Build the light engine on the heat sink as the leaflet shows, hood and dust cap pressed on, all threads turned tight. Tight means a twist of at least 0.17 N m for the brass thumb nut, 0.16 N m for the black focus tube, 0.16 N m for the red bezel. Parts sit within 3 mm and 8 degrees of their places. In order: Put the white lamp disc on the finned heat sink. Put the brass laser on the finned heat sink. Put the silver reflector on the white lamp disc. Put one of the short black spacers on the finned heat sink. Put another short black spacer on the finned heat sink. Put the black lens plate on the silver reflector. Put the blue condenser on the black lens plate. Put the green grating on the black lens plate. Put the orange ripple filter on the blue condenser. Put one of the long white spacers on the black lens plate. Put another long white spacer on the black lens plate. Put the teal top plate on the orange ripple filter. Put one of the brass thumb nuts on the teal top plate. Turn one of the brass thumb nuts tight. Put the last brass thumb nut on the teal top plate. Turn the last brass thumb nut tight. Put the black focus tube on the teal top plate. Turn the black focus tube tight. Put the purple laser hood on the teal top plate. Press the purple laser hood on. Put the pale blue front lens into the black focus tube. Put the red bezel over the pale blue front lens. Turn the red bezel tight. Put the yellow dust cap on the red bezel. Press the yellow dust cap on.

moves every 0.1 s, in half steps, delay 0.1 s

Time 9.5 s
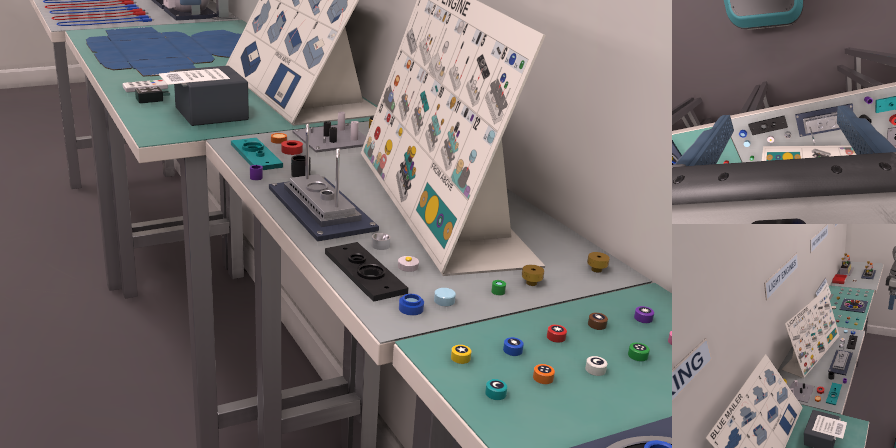C525 R464538474500600500472500596110e386458427

hold
B503500504
B511500514
B521501529
B531501546
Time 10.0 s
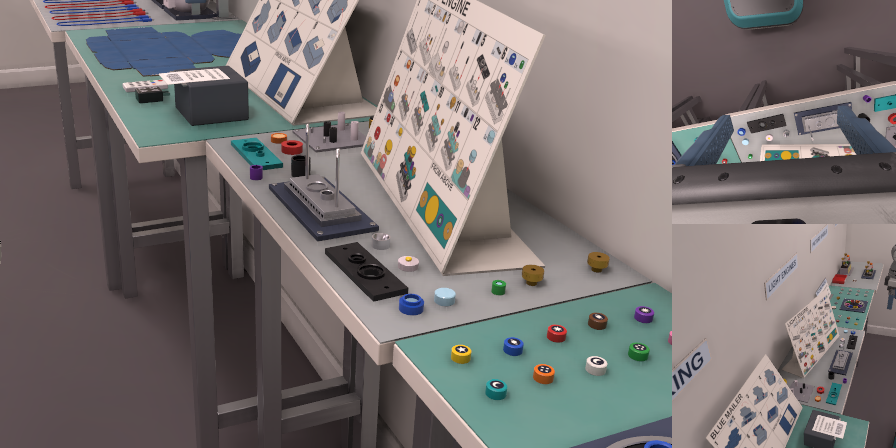C525 R467538478500600500470500595110e390458429

R501500502 B539501560
R499500503 B545503573
B548503582
B548503585
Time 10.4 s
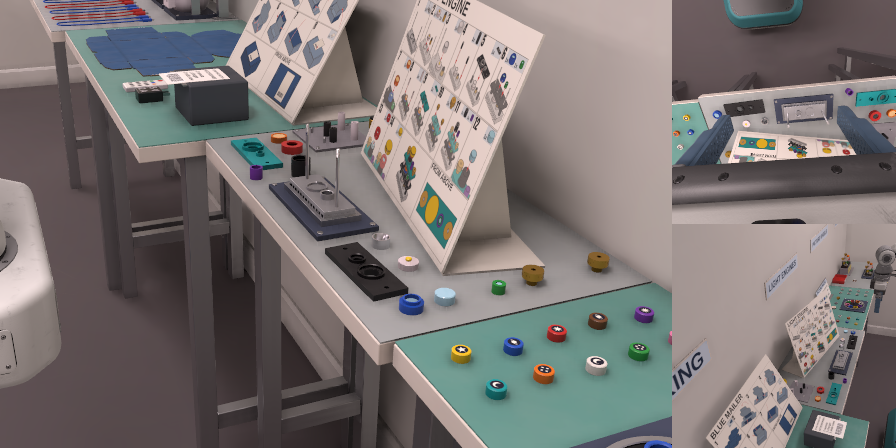C525 R475538497500600500457500590110e406458438

B546505583
B541506576
B532506563
B522508543
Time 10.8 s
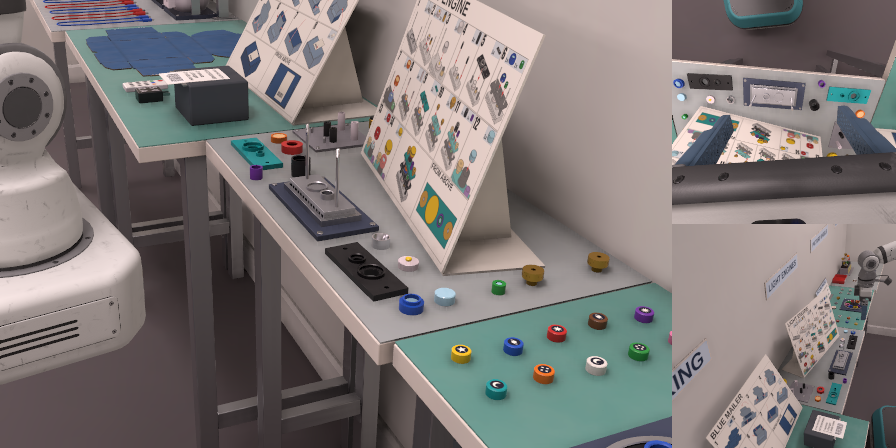C525 R478538519500600500440500580110e421458448

B511510518
R499500498
R499498496
hold
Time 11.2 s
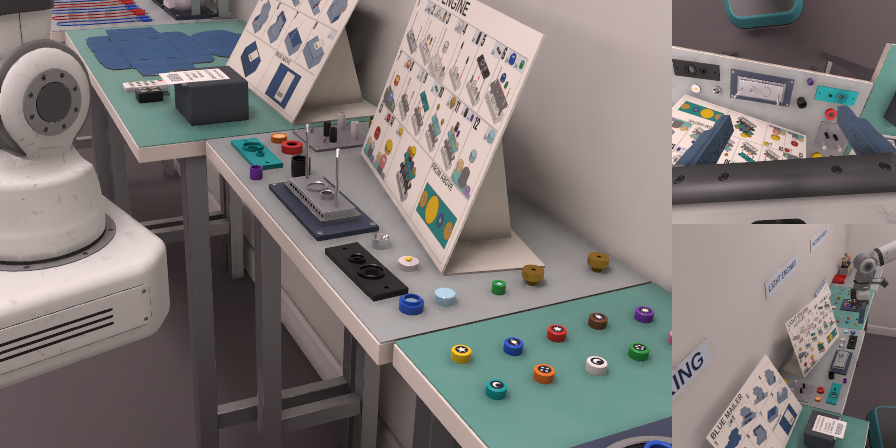C525 R477538523500600500438500578110e423458450

hold
hold
hold
hold
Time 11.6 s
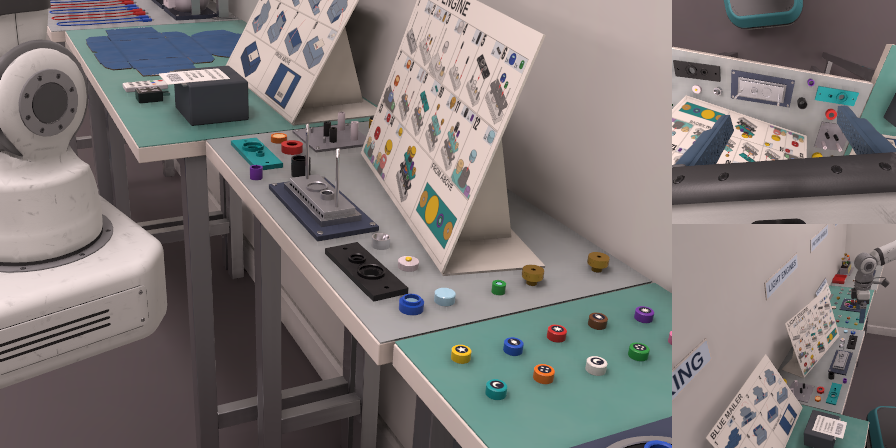C525 R477538522500600500438500578110e423458449

hold
R502500499500500500460 B500500500
R506506494500500500460
R512514485500500500460
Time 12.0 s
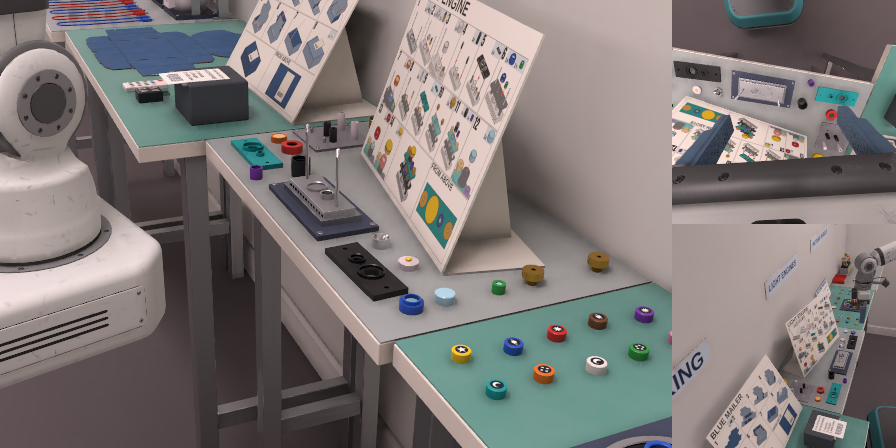C525 R477538521500600500438500578101e422458449

R531536474500500500460
R543556464500500500460
R549566455500500500460
R554572452500500500463
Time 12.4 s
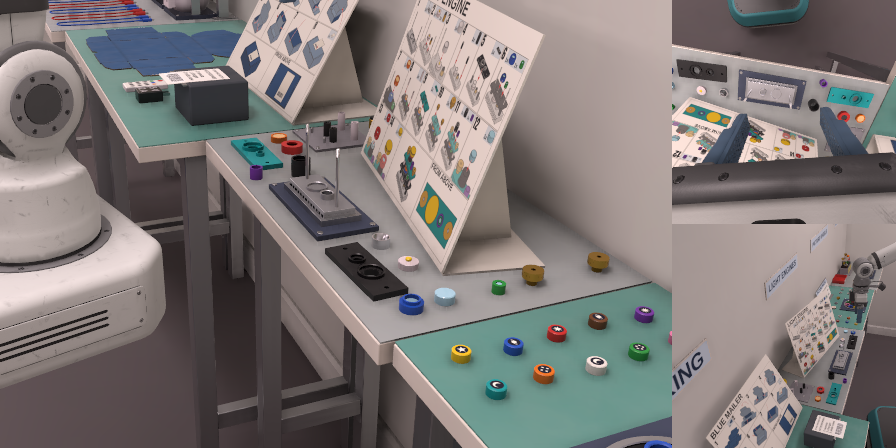C525 R486549514499600500438500578065e425458451

R557574449
R557574449
R556574448
R559574448
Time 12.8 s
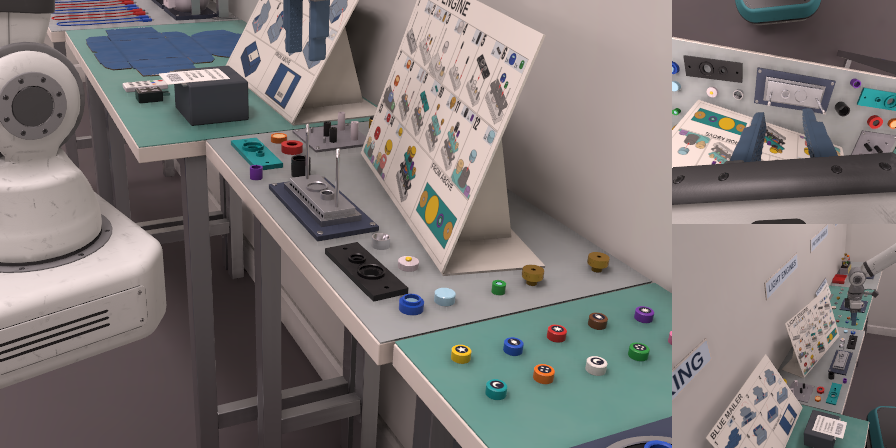C525 R498566503499600500438499578037e433459457

R559574448
R557576449
R557576449
R557574449
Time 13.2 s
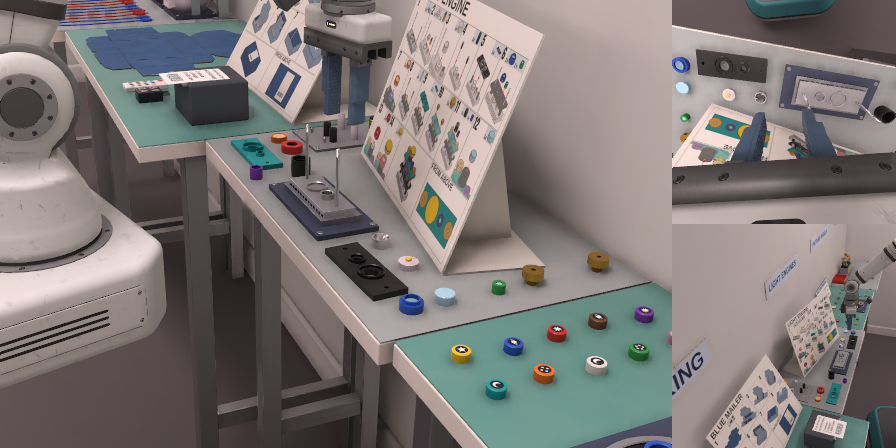C525 R511582492499600500438499578037e447462462

R557574449
R557576452
R555578453
R550578457
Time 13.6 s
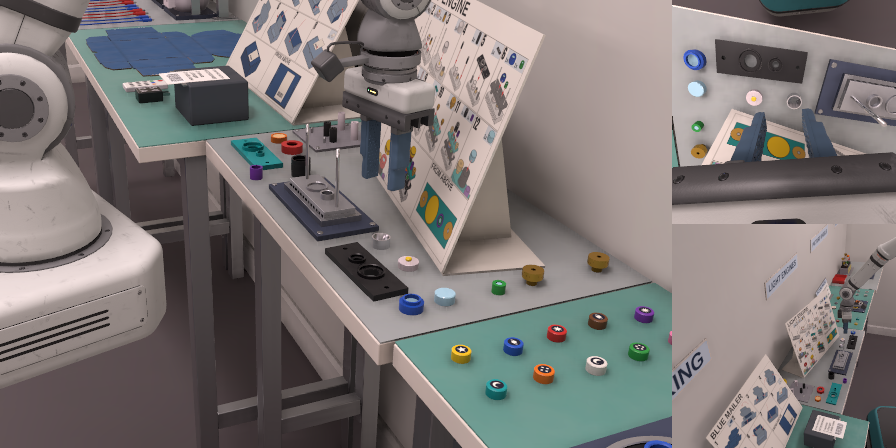C525 R523599481499600500438499578037e466469463

R540570466
R526556478
R513534491
R503516498
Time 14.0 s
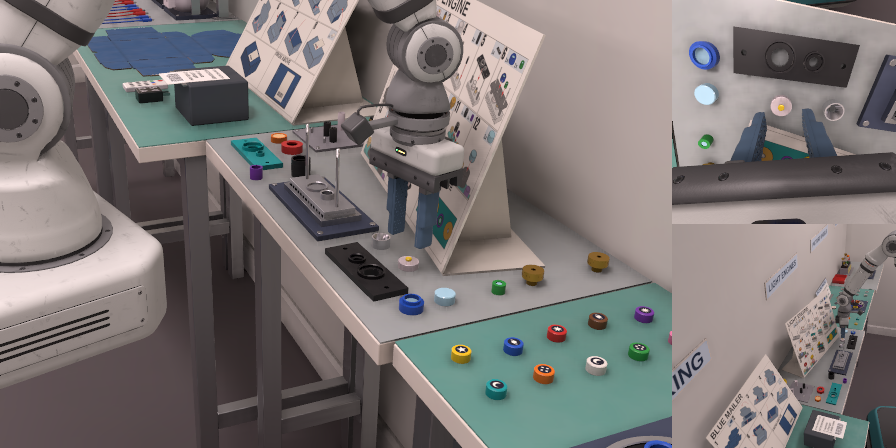C525 R529612475499600500438499578037e478475463

R498504501499500498500
hold
hold
hold
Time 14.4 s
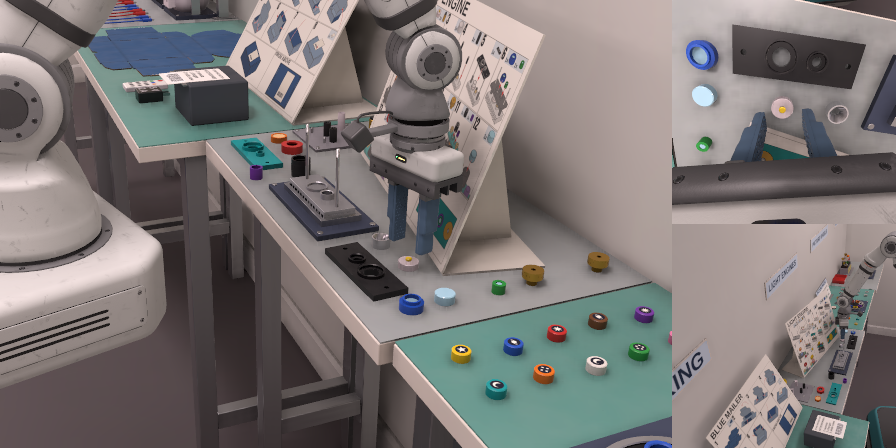C525 R529612476500600500438500578037e478476464

R501512497
R498524494
R499528496
R499524498
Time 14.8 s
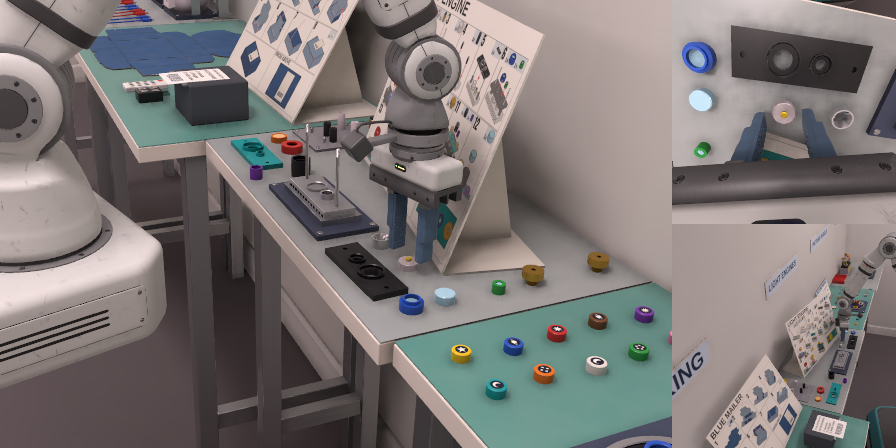C525 R529616475500600500438500578037e481478464

hold
R500504500
R500500500
R500500500500500500485
hold
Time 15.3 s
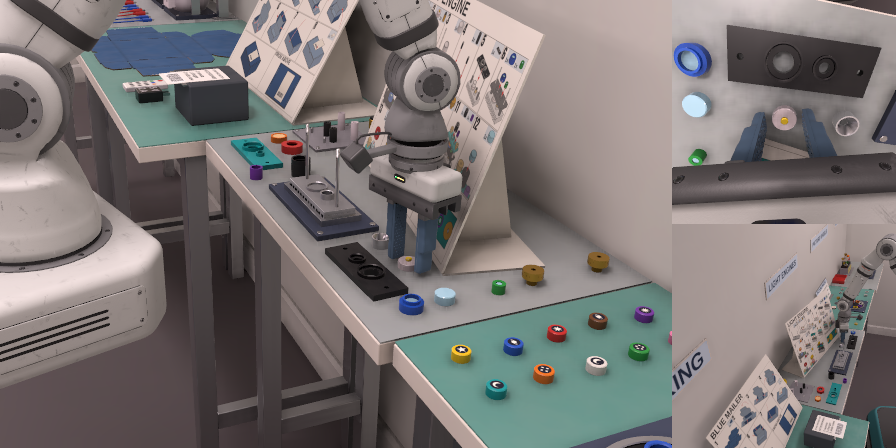C525 R529618475500600500438500578037e482479465

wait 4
R500500500500500500497
hold
hold
R497484507500494500500
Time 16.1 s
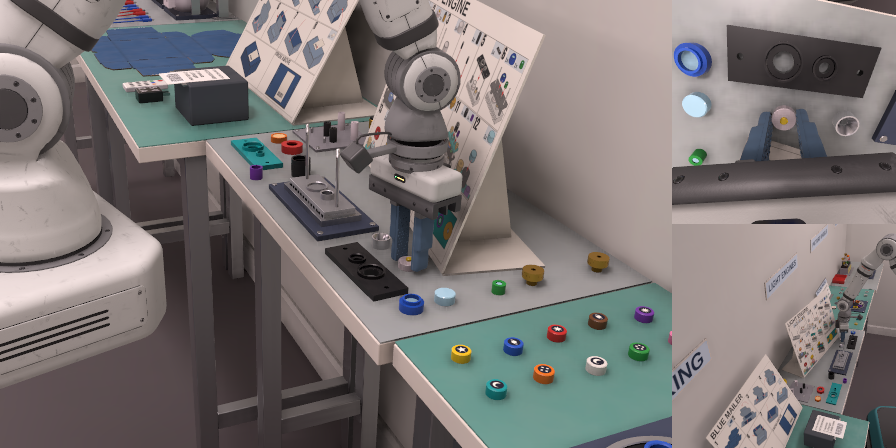C525 R529618475500600500438500578025e482479465

R494468516500488500500
R485462539500476500500
R479466562500460500500
R472472584500446500500
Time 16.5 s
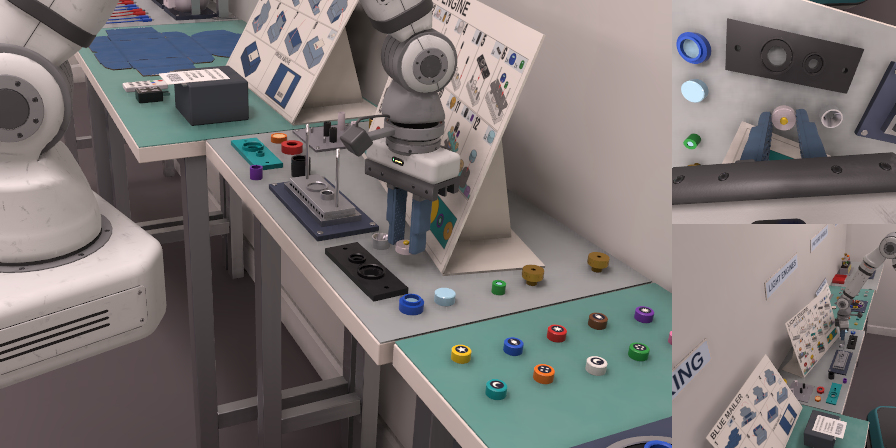C525 R527612481500600500427500569025e476475467

R469476593500440500500
R467482597498436501500
R462484598498432501500
R449486590500430500500
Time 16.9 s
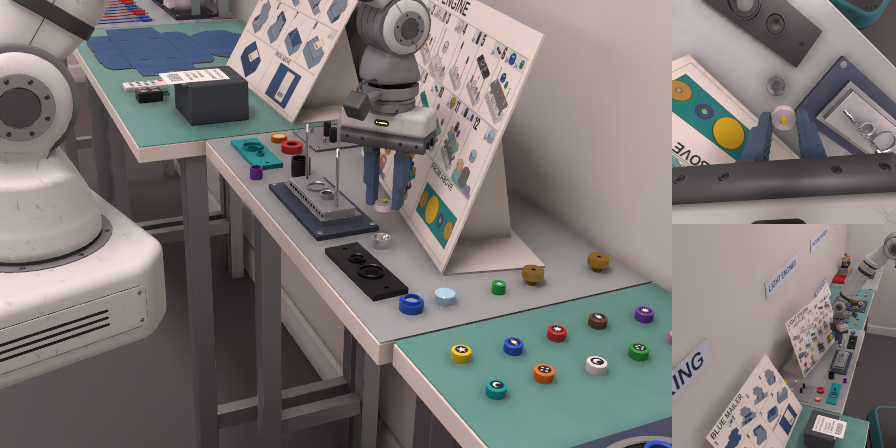C525 R520607501500600498404500529025e469474477

R436488577503430501500
R428494561503434501500
R428502546501440502500
R444510531501454502500
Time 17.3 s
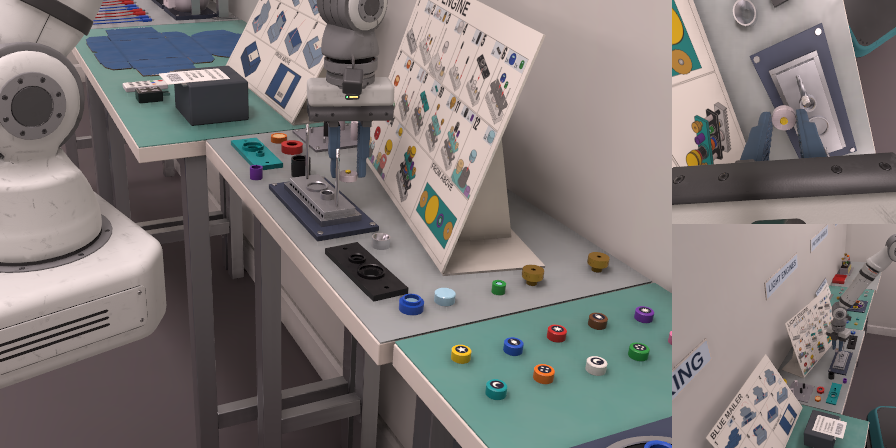C525 R506605517501600499402500478025e461472483

R462520518503470501500
R481520508503486501500
R494512502
hold
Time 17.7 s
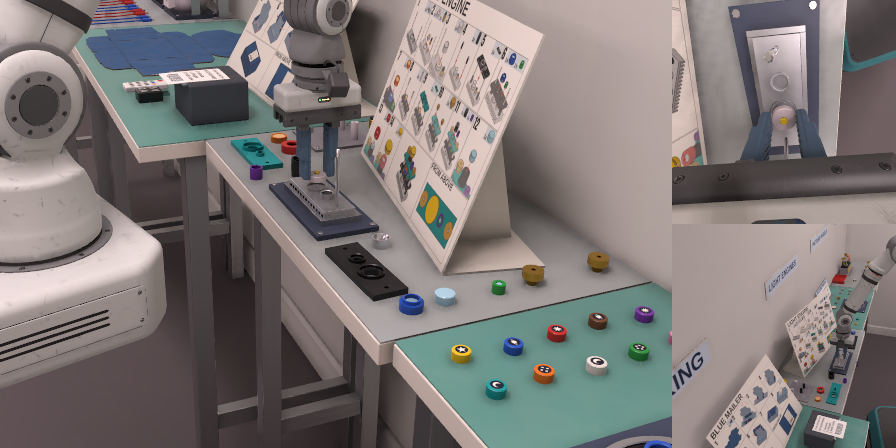C525 R499609521500600500409500460025e460472485

hold
R500500500
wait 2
R501500502
R502502503
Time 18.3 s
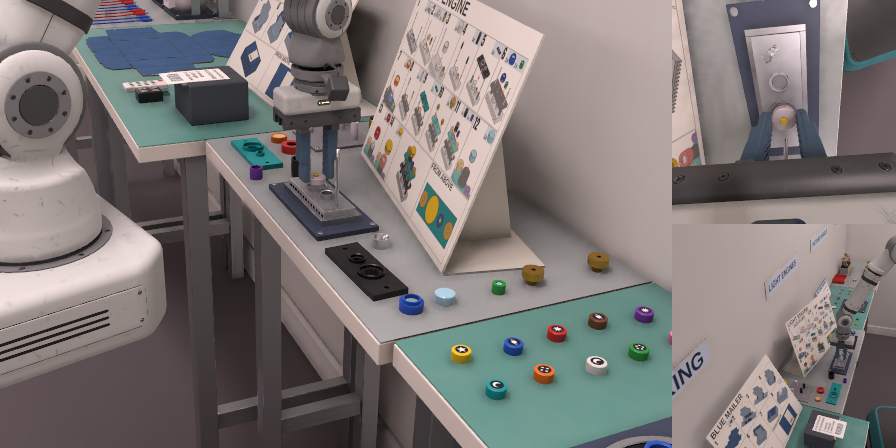C525 R499609521500600500408500460025e461473486

R501504502
R500506500
R500508500
R500510500
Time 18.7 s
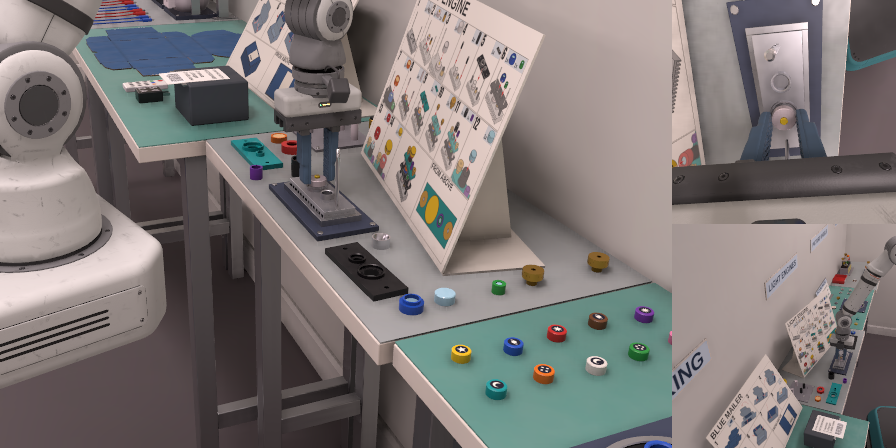C525 R499611521500600500408500460025e462473486

R500510500
R500508500
R500500500
hold
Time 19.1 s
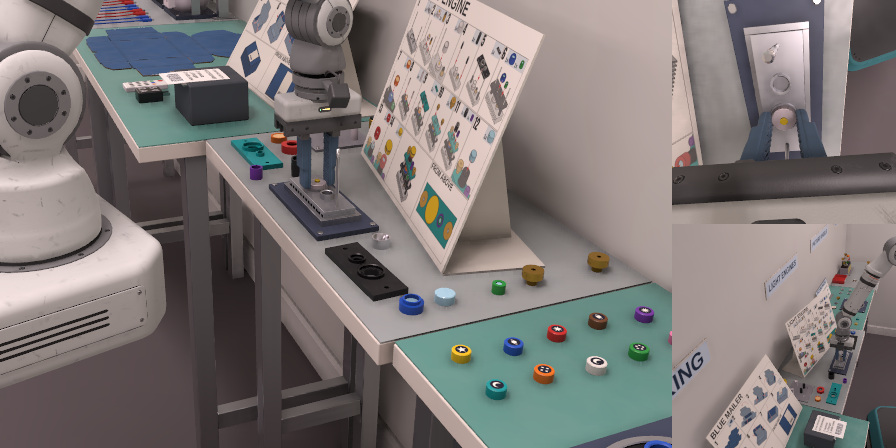C525 R499612521500600500408500460025e462474487

hold
hold
hold
hold
R500500500500500500509
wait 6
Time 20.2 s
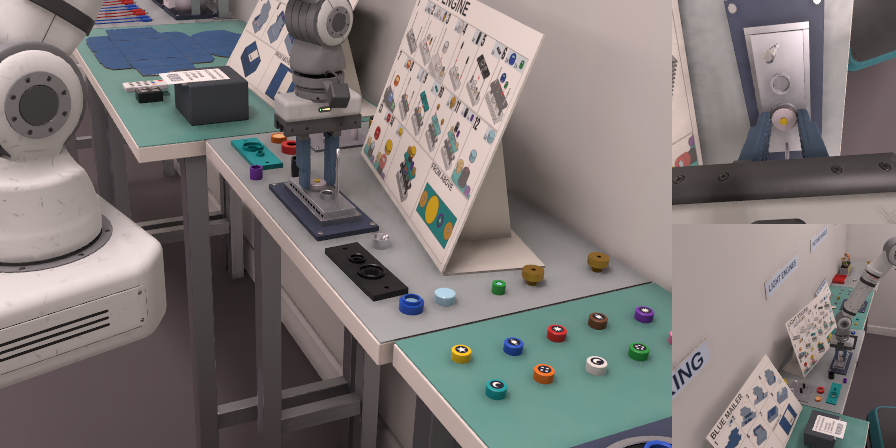C525 R499612521500600500408500460034e462474487

hold
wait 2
R496486505
R491472516
R479470541500502500500
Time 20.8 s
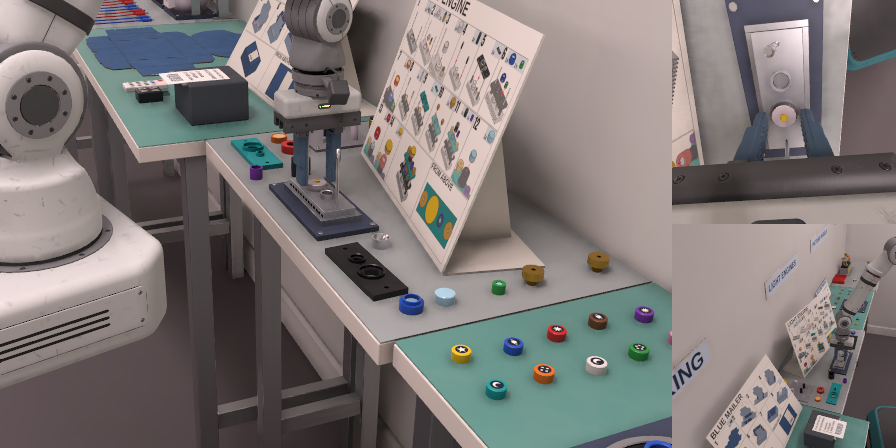C525 R499609523500600500408500460034e460473486

R471478565501504502491
R480486586
R496490594500502500500
R513494598
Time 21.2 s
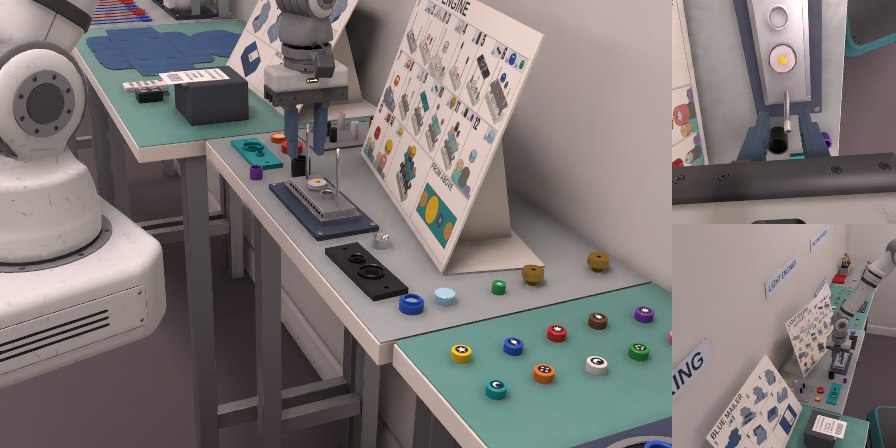C525 R495605540500600500408500462025e457475493

R524496600
R533496599500500500500
R536498596
R536498596499500498500
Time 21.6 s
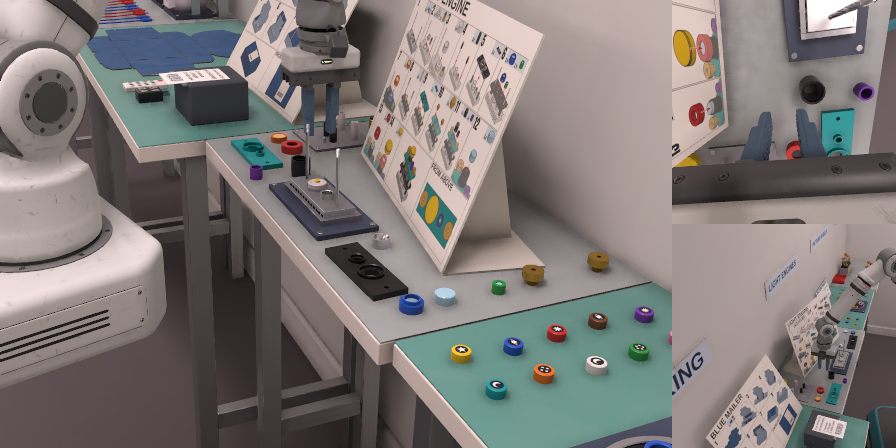C525 R501604561500600500407500462025e461483505

R539498597499500498500
R540498596
R540500596500500500500
R540500596
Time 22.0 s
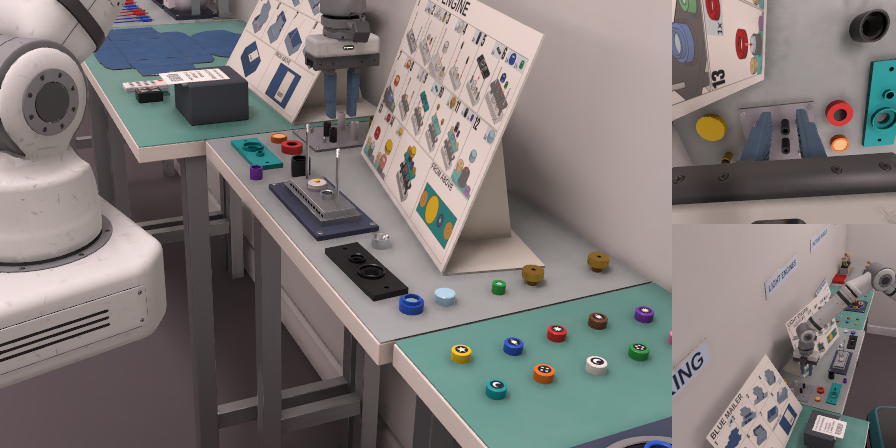C525 R510604582500600498407499462025e466497517

R543502596500498500500
R545504592502496499500
R545510588
R537518569504498499500
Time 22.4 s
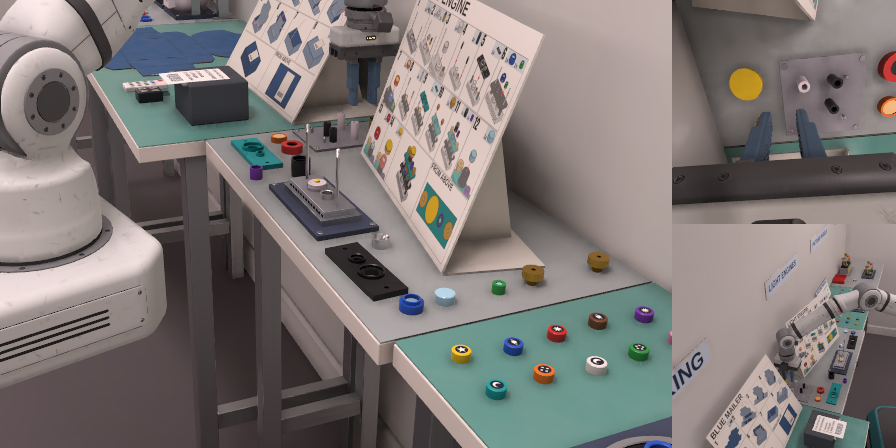C525 R520605602500600498408499461025e471518528

R525526548
R514520524504498499500
R503512508
hold
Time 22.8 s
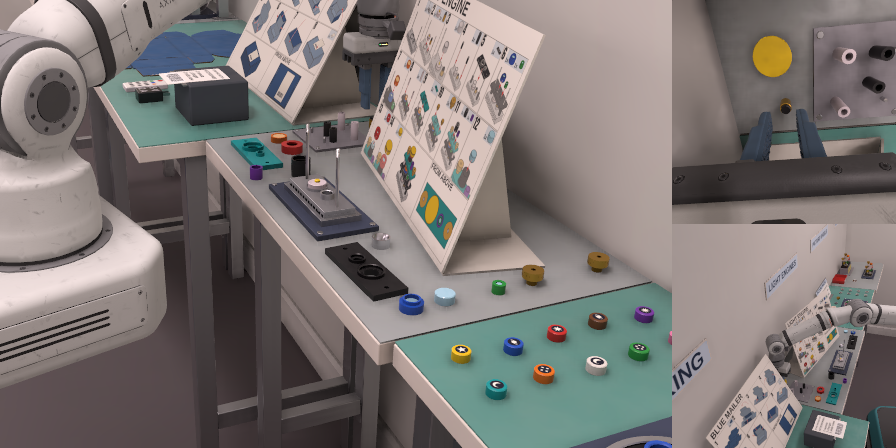C525 R523610608500600500409500459025e474530532

R500500500
hold
hold
R498514497
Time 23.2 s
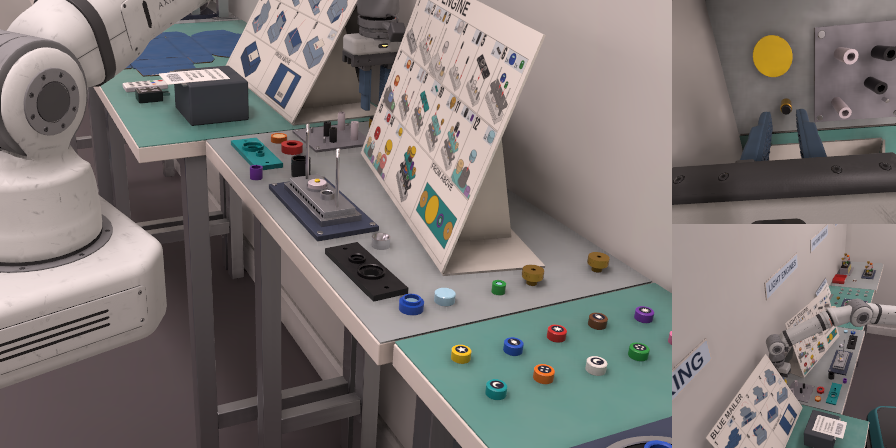C525 R523610608500600500409500459025e474529532

R497528495
R498532497
R499526498
R499516498
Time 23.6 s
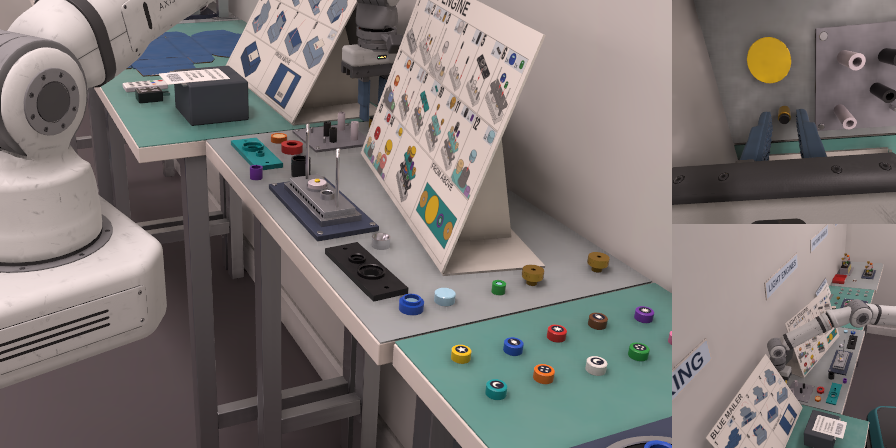C525 R523616608500600500409500459025e474531532

hold
hold
R500498500500500500486
hold
hold
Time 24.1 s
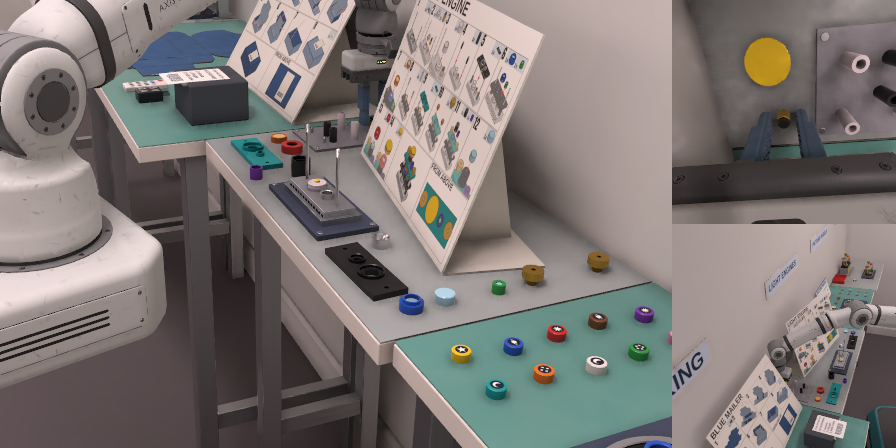C525 R523617608500600500409500459021e474531532

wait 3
R500500500500500500497
R500500500500500500497
R500500500500500500497
hold
hold
R496482493
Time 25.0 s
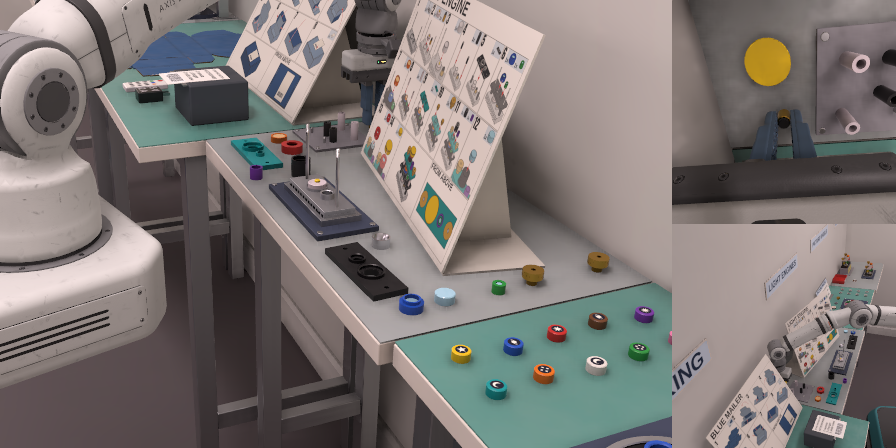C525 R523617608500600500409500459013e474531532

R489462481497502499500
R478446457493502497500
R467444433492502496500
R462452415493500497500
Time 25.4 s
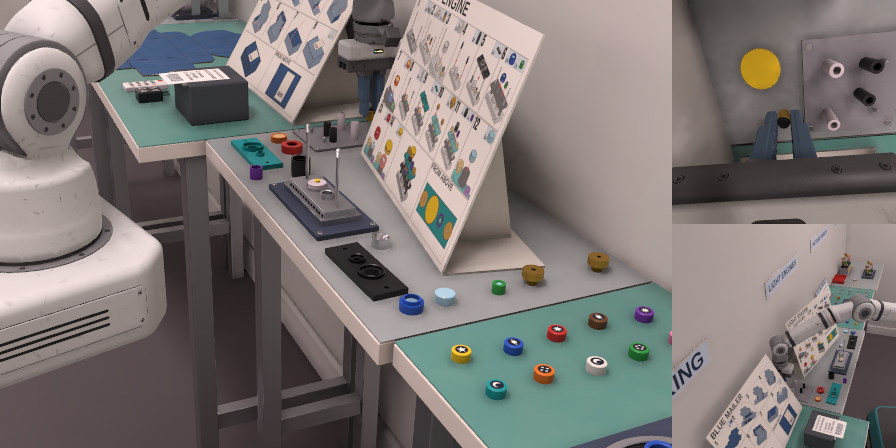C525 R519609601501600497408500460013e470515527

R461462403494498499500
R467476397
R470484395497498499500
R476490393
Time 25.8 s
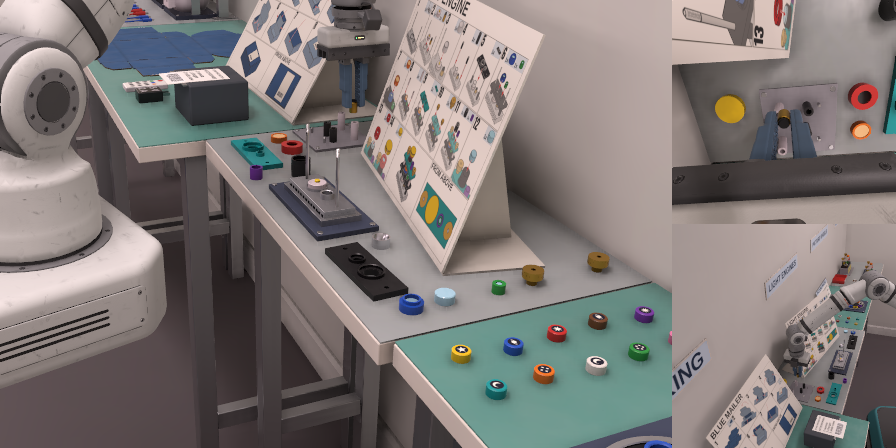C525 R511602580503600495408500460013e465494514

R483494393
R490498391501500502500
R494498391502500503500
R495500392502500503500
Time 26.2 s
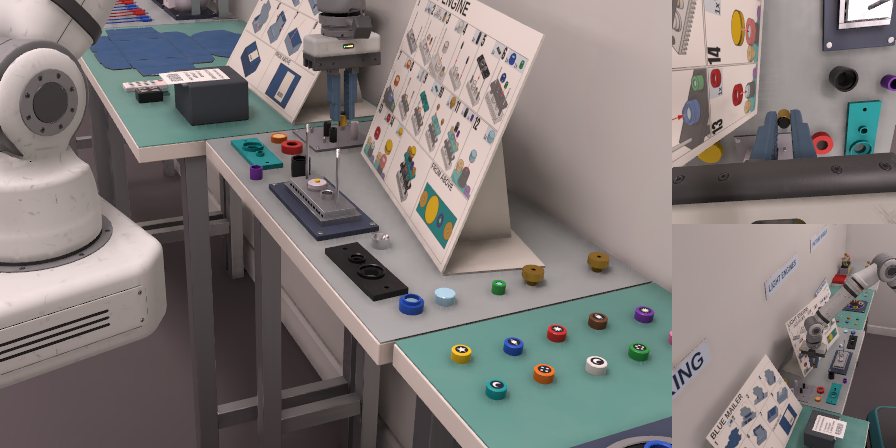C525 R508601557502600495409500459013e462481501

R495500392
R493500394501500502500
R492502395504500502500
R489506394
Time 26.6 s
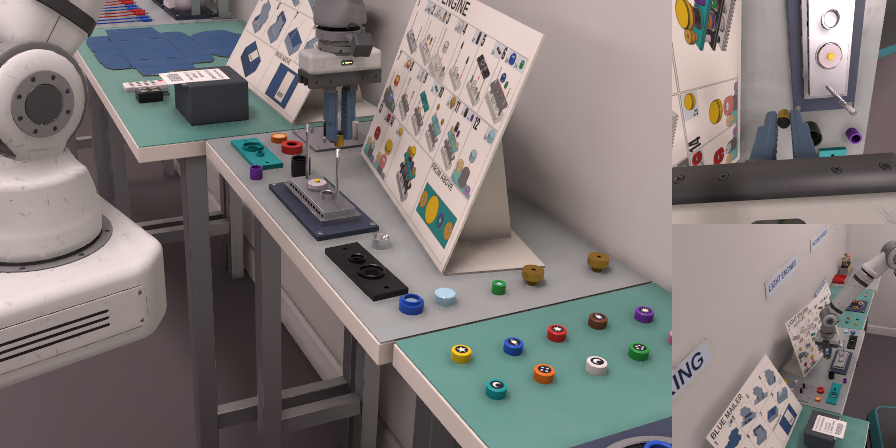C525 R506601534501600498409500459013e460473488

R485510399501502502500
R486520422
R489526447501500502500
R495522475
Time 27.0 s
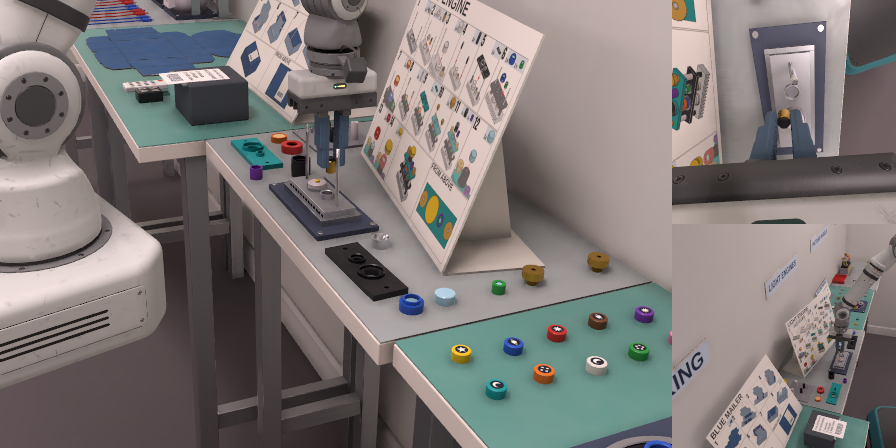C525 R503604515500600500408500460013e460470480

R499512491
hold
hold
hold
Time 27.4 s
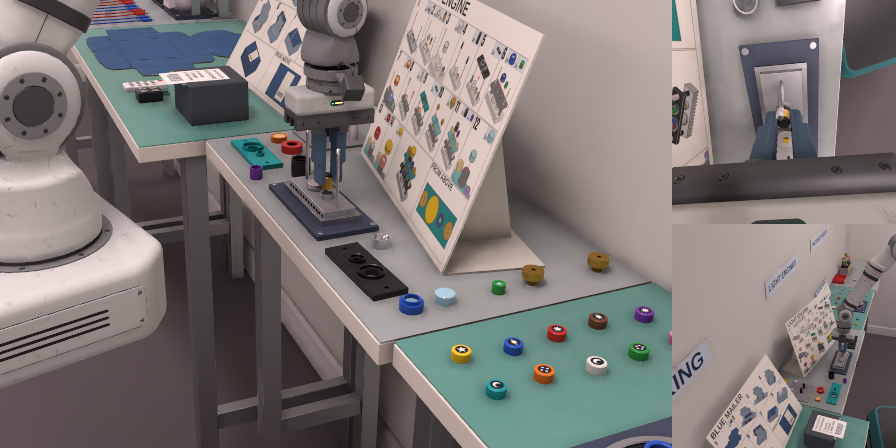C525 R503607513499600500408499460013e461471480

R500500500
R500504500
R500508500
R498510501
R498512501
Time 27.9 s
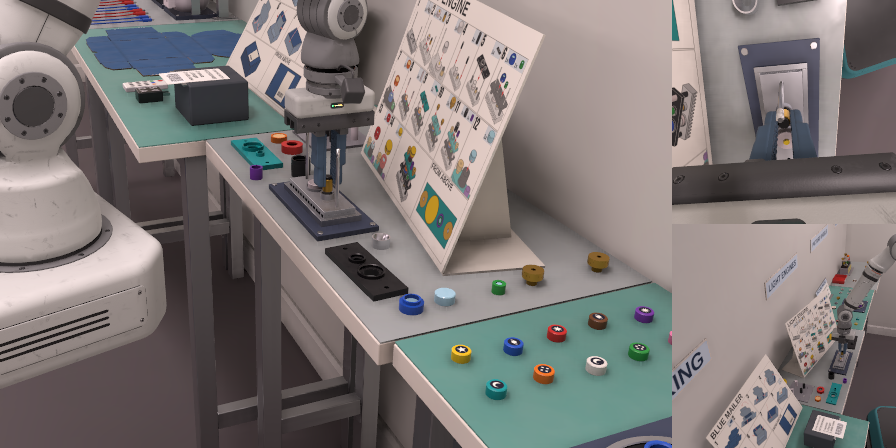C525 R503608513499600500408499460013e462472481

R500512500
R500500500
R500494500
hold
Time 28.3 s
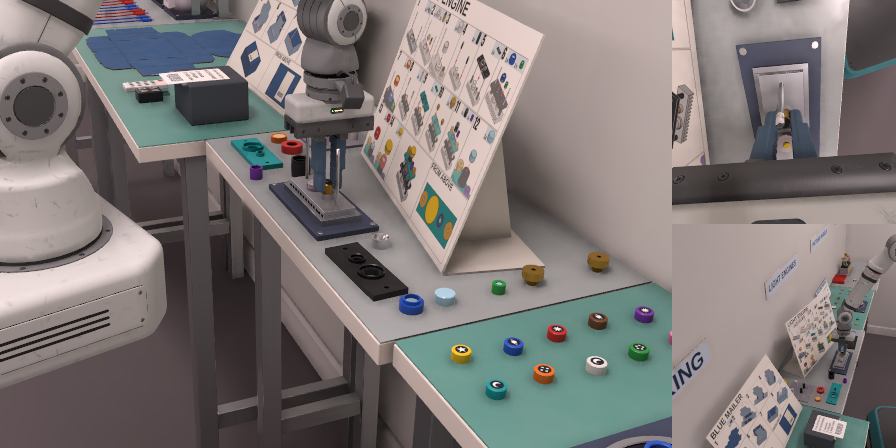C525 R503609513499600500408499460013e463472481

hold
hold
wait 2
R500502500
R500506500
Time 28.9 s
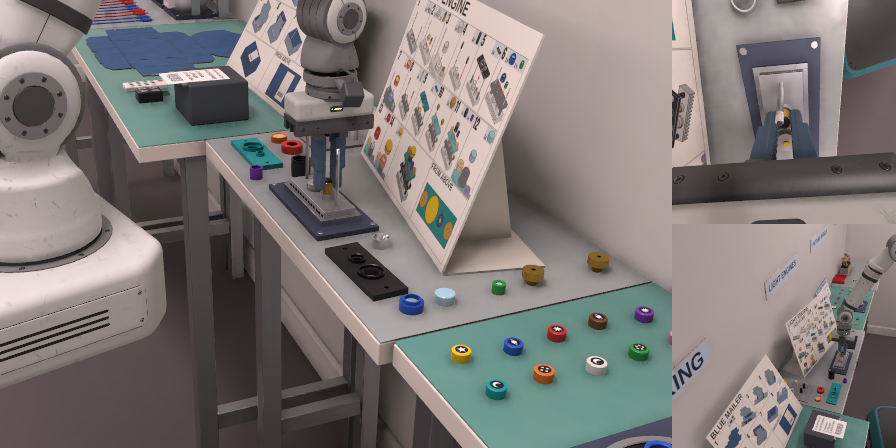C525 R503609513499600500408499460013e463472482

R500508500
R500508500
hold
hold
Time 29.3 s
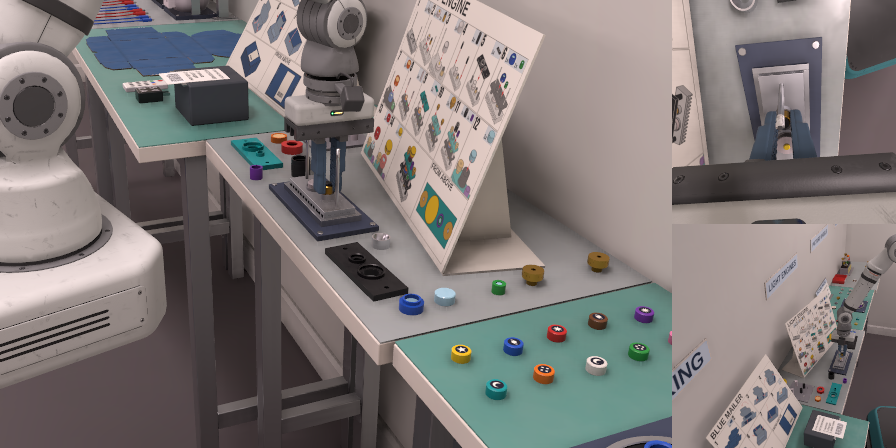C525 R503610513499600500408499460013e464473482

R500502500500500500509
hold
hold
hold
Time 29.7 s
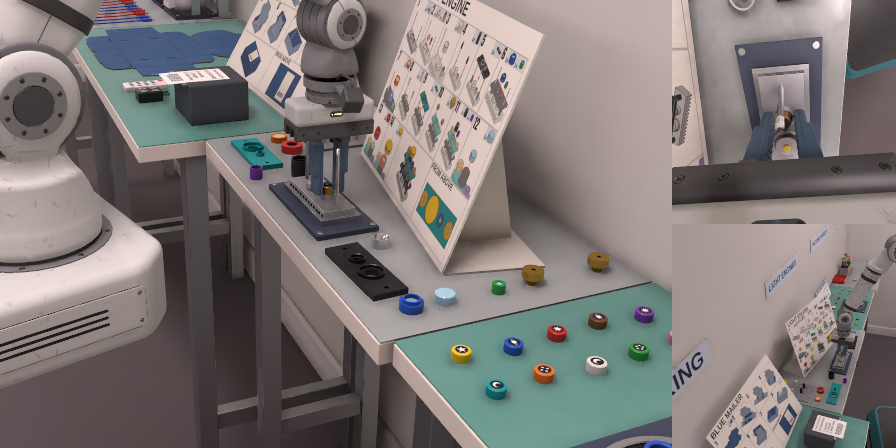C525 R503611513499600500408499460022e464473482

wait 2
R501486494500502500500
R504472488500506500500
R510472469499520498500
R520482451499534498513
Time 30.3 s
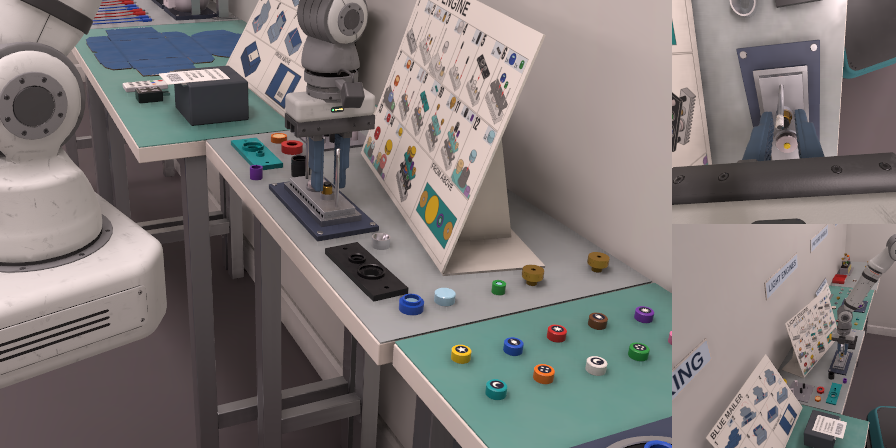C525 R504607511500600500407499463022e462470479

R533492434500550500500
R545502427500562500500
R554510433500568500500
R558518446500566500500
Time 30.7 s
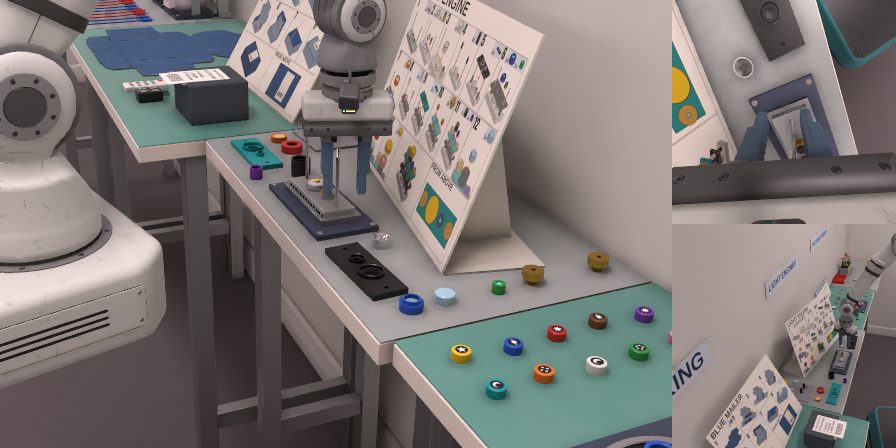C525 R511606496500600500400500503035e466470472

R549524465500550500500
R533528478499532498500
R517522489499516498500
R505512497
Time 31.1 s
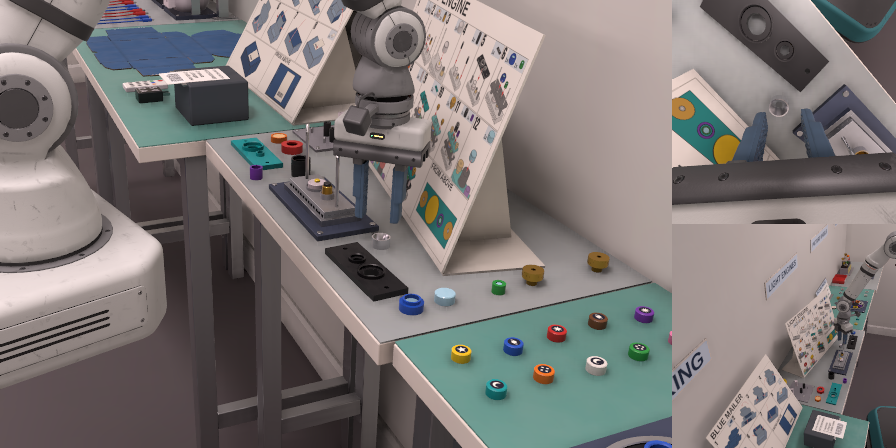C525 R520611489500600500406500535035e474474471

R500504500
hold
R498500501500500500500
hold
R500502500
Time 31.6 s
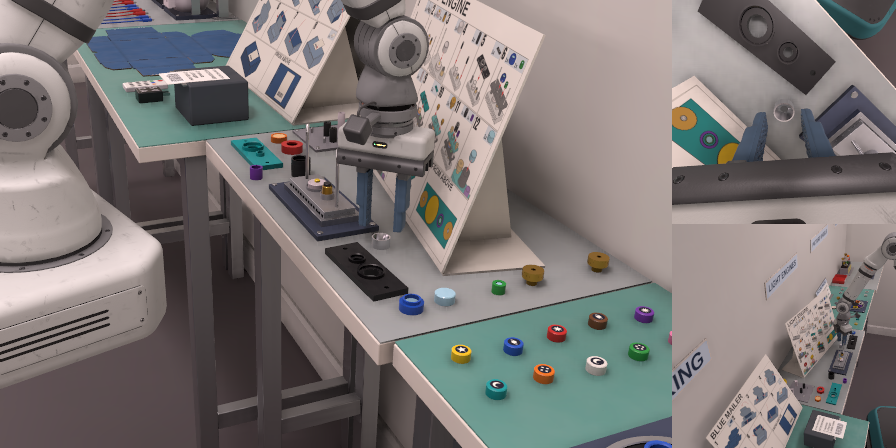C525 R521612489500600500407500536035e474475471

R500512500
R500524500
R500526500
R499522498
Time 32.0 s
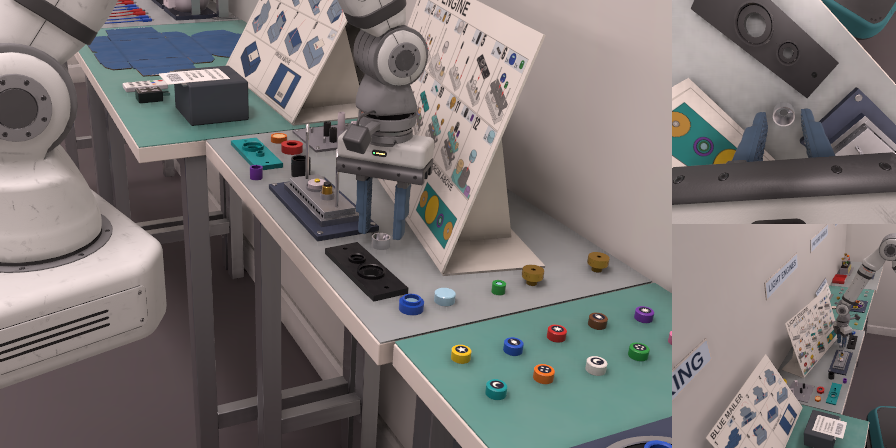C525 R521617489500600500407500536035e477477472

R499512498
R500504500
hold
R500498500500500500486
hold
